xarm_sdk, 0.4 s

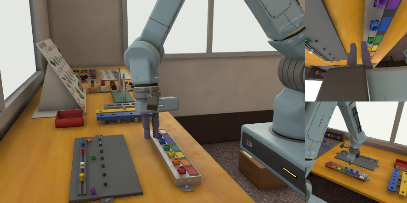R 485 -8 58, -2 16 -99, -99 -15 -1, 11. Base. Camera 626 693 321, -20 -95 -24, -98 21 -1
arm.set_servo_cartesian([485.4, -7.7, 58.3, -179.7, 9.2, -81.1])
arm.set_gripper_position(130)
base.move(0.0, 0.0, 0.0)

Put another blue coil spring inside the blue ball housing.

arm.set_servo_cartesian([561.1, -27.8, 59.0, -179.8, 9.2, -84.3])
base.move(0.0, -0.1, 0.0)
